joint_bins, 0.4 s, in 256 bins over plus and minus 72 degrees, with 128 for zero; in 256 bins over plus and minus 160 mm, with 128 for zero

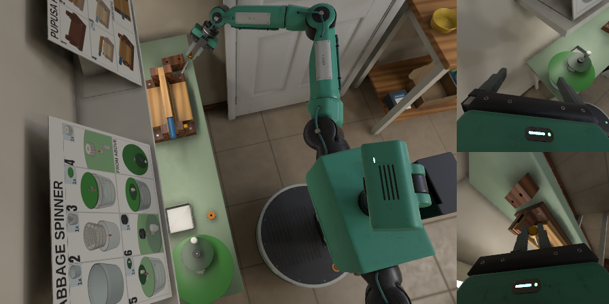R joints 57 111 -71 84 -44 48 73, 426 -787 131, 66 13 -74, -69 47 -54, 21. L joints 67 53 -27 119 -101 88 3, 577 251 325, 63 -44 -64, -70 -69 -21, 110. Torso joints 576. Base. Camera 449 59 1190, -6 -34 -94, -97 23 -2

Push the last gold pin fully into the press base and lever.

118 132 130 132 135 128 167 0 128 128 128 128 128 128 128 255 128 128 128 128
